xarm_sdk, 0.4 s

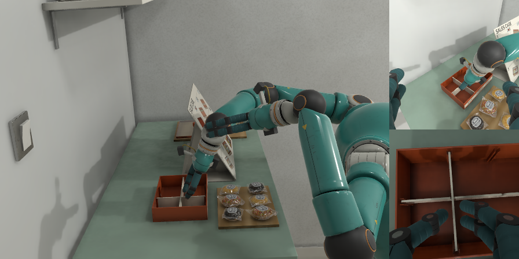R 579 164 57, 42 6 -91, 24 -97 5, 15, tips 0 -17 145, 12 16 147, -12 15 147. L 404 302 313, 83 -42 -35, -49 -86 -14, 126, tips 0 75 145, 12 -74 147, -12 -74 147. Base. Camera 142 1418 671, 29 -91 -30, -96 -29 -6
right.set_servo_cartesian([578.9, 164.1, 57.0, 177.0, -24.8, 15.0])
right.set_gripper_position(101)
right.move_thumb(0.0, -16.5, 145.4)
right.move_index(11.5, 15.6, 146.9)
right.move_middle(-11.5, 15.5, 146.8)
left.set_servo_cartesian([404.2, 301.6, 313.4, -158.6, -67.7, -49.8])
left.set_gripper_position(850)
left.move_thumb(0.0, 75.2, 145.4)
left.move_index(11.5, -74.1, 146.5)
left.move_middle(-11.5, -74.1, 146.5)
base.move(0.0, 0.0, 0.0)

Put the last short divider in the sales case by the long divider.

right.set_servo_cartesian([567.4, 147.7, 128.0, 178.2, -27.2, 11.0])
right.move_thumb(0.0, -16.6, 145.4)
right.move_index(11.5, 15.8, 146.8)
right.move_middle(-11.5, 15.0, 146.7)
left.set_servo_cartesian([404.2, 301.6, 313.3, -158.6, -67.7, -49.9])
